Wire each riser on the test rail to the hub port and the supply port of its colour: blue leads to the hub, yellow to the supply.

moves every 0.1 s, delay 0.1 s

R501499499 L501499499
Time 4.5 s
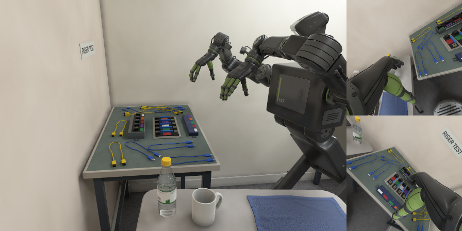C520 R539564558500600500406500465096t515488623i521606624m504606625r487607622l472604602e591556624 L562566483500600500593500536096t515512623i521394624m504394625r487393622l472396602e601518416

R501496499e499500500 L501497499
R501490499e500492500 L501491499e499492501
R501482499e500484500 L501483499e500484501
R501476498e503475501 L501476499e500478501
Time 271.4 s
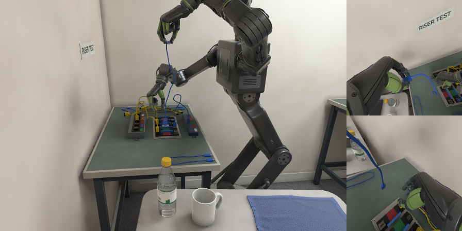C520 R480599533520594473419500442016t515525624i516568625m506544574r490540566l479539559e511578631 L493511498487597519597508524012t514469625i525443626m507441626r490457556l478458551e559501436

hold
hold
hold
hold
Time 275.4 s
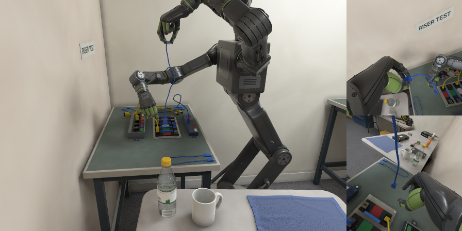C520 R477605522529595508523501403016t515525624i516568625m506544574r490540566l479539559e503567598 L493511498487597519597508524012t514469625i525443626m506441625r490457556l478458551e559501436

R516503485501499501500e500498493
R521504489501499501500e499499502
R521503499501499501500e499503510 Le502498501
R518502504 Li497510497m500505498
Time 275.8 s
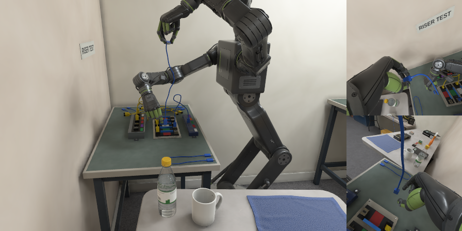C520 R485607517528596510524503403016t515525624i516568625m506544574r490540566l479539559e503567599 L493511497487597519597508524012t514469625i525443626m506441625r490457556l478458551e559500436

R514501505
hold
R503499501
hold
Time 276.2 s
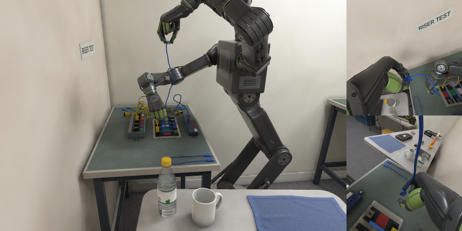C520 R488608518528596510524503403016t515525624i516568625m506544574r490540566l479539559e503569601 L493511498487597519597508524012t514469625i524443626m506441625r490457556l478458551e560500436

Rt500506500i499497500
hold
R501499502t500505500i500496500
R501499502500500501500t500505500i500496500
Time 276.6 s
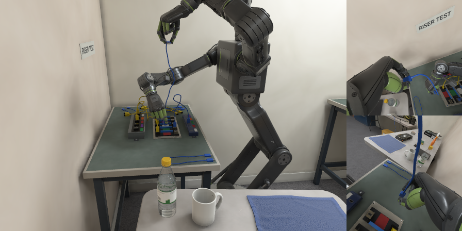C520 R488608518528596510525503403009t515530624i515566625m506544574r490540566l479539559e503569601 L493511498487597519597508524012t514469625i524443626m506441625r490457556l478458551e560500436

Rt500504500i500496500
Rt500505500i500496500
Rt500505500i501496500
Rt500505500i501496500
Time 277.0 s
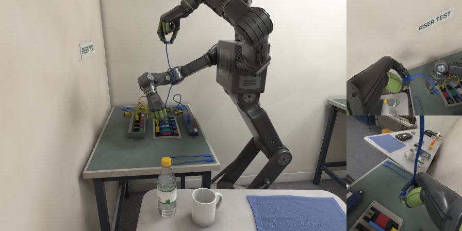C520 R488608518527596510525503403001t515536625i516561625m506544574r490540566l479539559e503569602 L493511498487597519597508524012t514469625i524443626m506441625r490457556l478458551e560500436

Rt500505500i501496500
Rt500502500i500499500
Rt500504498i500496498
Rt501508497i501491497m500500497r500500497l500500498
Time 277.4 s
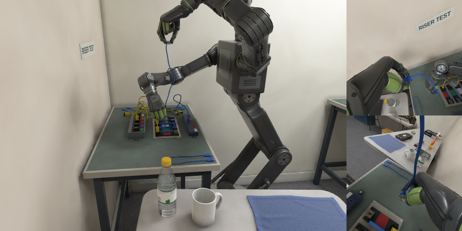C520 R488608518527596510525503403000t515538625i516559625m506544574r490540566l479539559e503569602 L493511498487597519597508524012t514469625i524443626m506441625r490457556l478458551e560500436

Rt501511495i501489496l501500497
Rt501511496m500500497r500500497
Ri502490497m500500497r500500497l501501498
Rm500500497r500500497l500500498
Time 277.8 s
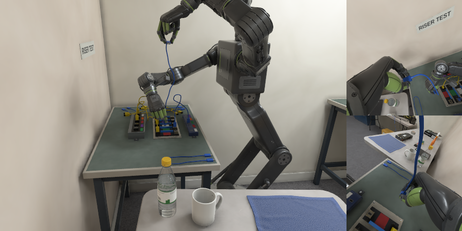C520 R488608518527596510525503403000t515539624i516558625m506544570r490540562l479540556e503569602 L493511498487597519597508524012t514469625i524443626m506441625r490457556l478458551e560500436

Rm500500497r500500497l500500498
R503498501m500500497r500500497l500500498 L501500502500501499500
R511491503500501500500 L502509503500505495500
R522484506500502499500m500500497r500501498l500501498 L503521505501510490500
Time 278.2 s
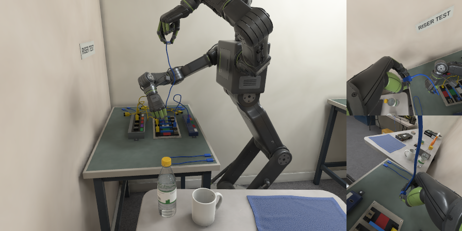C520 R490607518527596510524503403000t515539624i516558625m507544567r490540559l479540553e503569603 L494513498491598519598505521012t514469625i524443626m506441625r490457556l478458551e559501436

R533480511500502499500 L504535506502514486500
R541479514500503499500m500500497r499501498 L504546506504517483500
R544481518500503499500 L504552506506518483500e495524492
R545484522500503498500t502510497m500501498r500501499l500501499 L503553505507518485500
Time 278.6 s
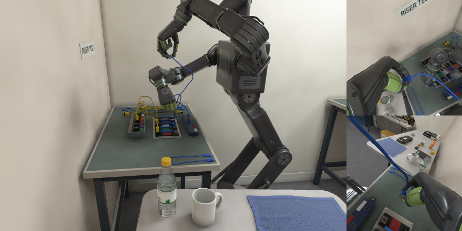C520 R506598524529596508520502402000t515539624i516558625m507544563r490541557l478541552e504572614 L496532500519595524598482497012t514469625i524443626m506441625r490457556l478458551e556509433

R545490525501504498500 L503553505509516487500
R544496528501504499500 L504554505510515487500
R540506531500503499500r499502499 L504553505511513489500
R534516532500503498500 L503553505512511490500e497524497
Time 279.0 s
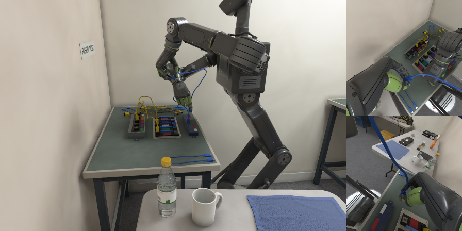C520 R524597535530595506514502401000t515539624i516558625m507545562r490542556l478542551e508576627 L498555502542586530590466472012t514469625i524443626m507441625r490457556l478458551e555522431

R519529528500503498500 L503553505512510491500
R504538521500503499500 L504552504512508493500
R492539513500503499500 L504549503511506494500
R486532506500502499500 L503542502510504495500
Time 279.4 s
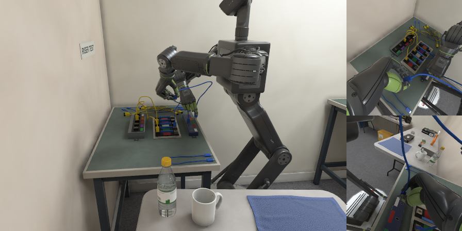C520 R527612544533594505509502400000t515539624i516558625m507545562r490543556l478542551e517582639 L500578504556574538581462455012t514469625i524443626m507441625r490457556l478458551e554532430

R486523502 L502531502507502497500t501485496i498509496
R490515501 L501521502504501498500
R495507501 L501510502502501499500
R499502501 L501503502
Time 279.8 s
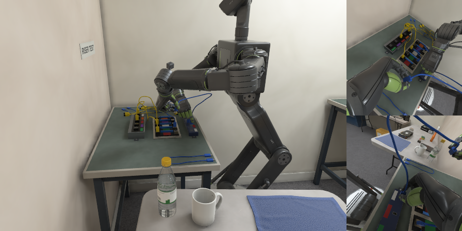C520 R523619544533594505509502400000t515539624i516558625m507545562r490543556l478542551e519584639 L500588504560568542578463449012t513469625i523443626m507441625r490457556l478458551e553538430

hold
L501499501
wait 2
R501506499
R502512497500499501500 Lt503484496i499508497
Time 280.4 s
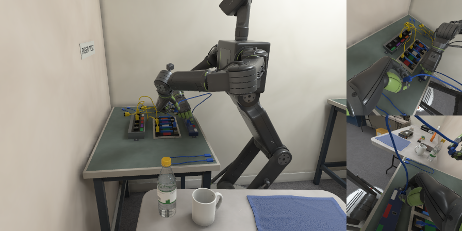C520 R523620544533594505509502400000t515539624i516558625m507545562r490543556l478542551e519585639 L500588504560568542578463449012t513469625i523443626m507441625r490457556l478458551e553538430

R503512497
R501507499500499501500
R500505501
R501504502
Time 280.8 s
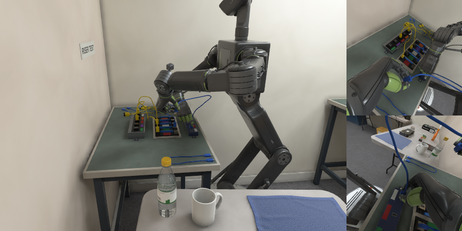C520 R523624543532595506511502401000t515539624i516558625m507545562r490543556l478542551e519586638 L500588504560568542578463449012t513469625i524443626m507441625r490457556l478458551e553538430

R501504502
R501504502
hold
R500502501
